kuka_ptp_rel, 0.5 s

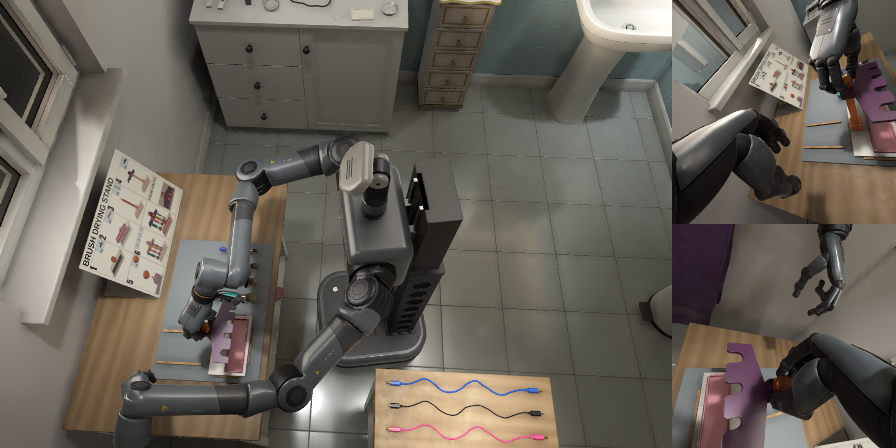R joints 77 16 -62 92 53 -73 43, 543 206 231, -1 0 -100, 71 70 0, 22, tips 17 26 123, 25 64 124, 6 65 125, -14 43 57. L joints 60 55 -17 60 90 -97 -52, 661 374 277, -1 0 -100, -44 90 0, 46, tips 17 -15 124, 26 -78 125, 6 -78 125, -13 -40 66. Torso joints 601. Base. Camera 204 591 1597, -4 -44 -90, -99 10 -1

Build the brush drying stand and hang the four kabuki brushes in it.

R: PTP_REL {A1 14.45, A2 -12.93, A3 -10.56, A4 -15.84, A5 1.72, A6 -25.87, A7 57.98}
R: GRIP(6.9)
L: PTP_REL {A1 -0.25, A2 -0.06, A3 -0.01, A4 0.02, A5 -0.03, A6 0.20, A7 -0.14}
L: GRIP(46.2)
SET_torso({t1 2.4})
